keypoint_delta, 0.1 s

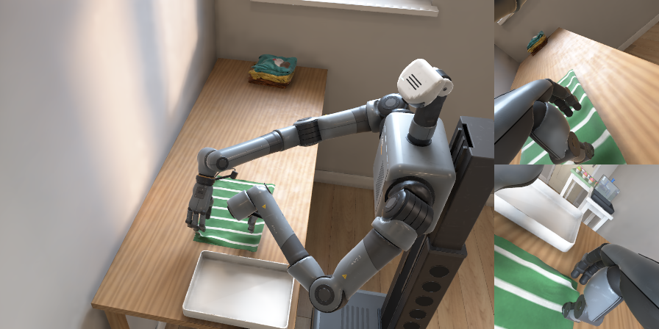R -137 1156 1008, -1 100 -4, -34 -4 -94, 41, tips 16 18 124, 26 76 125, 6 76 125, -15 76 121. L 33 1157 1013, 1 100 5, -24 5 -97, 57, tips 17 -10 123, 27 -84 125, 6 -83 125, -16 -84 121. Base. Camera 1208, 1 66 75, 100 -1 0

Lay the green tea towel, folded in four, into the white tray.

R508499529500501506499500494t500498500i500501500m500501500r500502500 L505499517499500495500501504t500500500i500500500m500500500r500500500 B500500500
